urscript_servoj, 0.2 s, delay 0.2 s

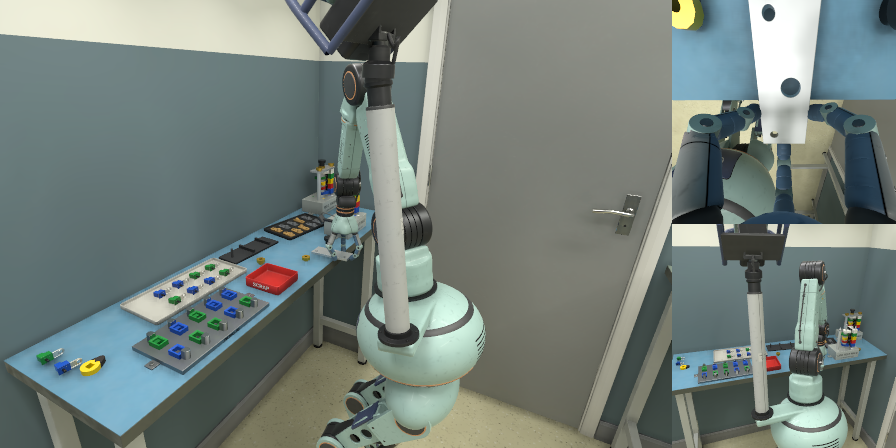R joints 39 12 140 16 21 67, 217 -198 16, 0 0 -100, -51 -86 0, 51, tips 0 -35 146, 30 19 146, -26 15 145. Torso joints 244. Base. Camera -291 897 597, 41 -84 -36, -89 -45 3
servoj([0.6832, 0.2130, 2.4399, 0.2716, 0.3750, 1.1777])
rq_move(163)
set_thumb([0.000, -0.035, 0.146])
set_index([0.030, 0.019, 0.146])
set_middle([-0.026, 0.015, 0.145])
set_torso([0.244])
set_base([0.000, 0.000, 0.0000])

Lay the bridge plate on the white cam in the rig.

servoj([0.6487, 0.2062, 2.3807, 0.2261, 0.4347, 1.2593])
rq_move(189)
set_thumb([0.000, -0.018, 0.141])
set_index([0.012, 0.002, 0.138])
set_middle([-0.013, 0.007, 0.140])
